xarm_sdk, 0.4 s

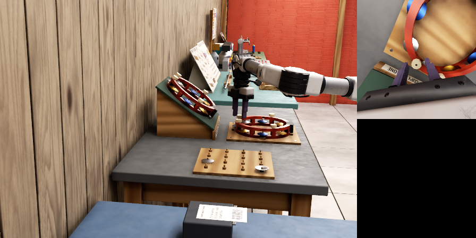R 740 -215 69, 1 -1 -100, -67 74 -1, 42. Base. Camera 844 1645 490, 8 -97 -23, -100 -9 1
arm.set_servo_cartesian([740.1, -215.0, 69.5, -179.5, 0.0, -138.0])
arm.set_gripper_position(328)
base.move(0.0, 0.0, 0.0)

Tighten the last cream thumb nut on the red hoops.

arm.set_servo_cartesian([719.3, -219.1, 139.2, -179.5, 0.0, -138.0])
base.move(0.2, 0.0, 0.0)
